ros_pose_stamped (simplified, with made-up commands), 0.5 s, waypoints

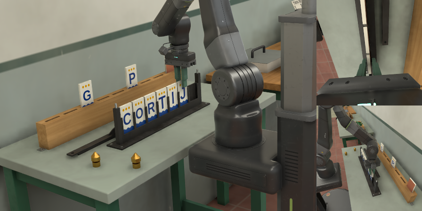R 416 -193 118, 0 0 -100, 100 0 0, 15. Base. Camera -732 1320 671, 61 -73 -32, -78 -62 -7
pose: {position: {x: 0.4161, y: -0.1931, z: 0.1176}, orientation: {x: 0.706, y: 0.708, z: -0.002, w: 0.001}}
gripper: {position: 0.0155}
base: {forward: 0.0000, left: 0.0000, turn_left: 0.000}

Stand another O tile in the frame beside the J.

pose: {position: {x: 0.4172, y: -0.1935, z: 0.1323}, orientation: {x: 0.704, y: 0.710, z: 0.002, w: -0.001}}
gripper: {position: 0.0300}
base: {forward: 0.0002, left: -0.0001, turn_left: 0.000}
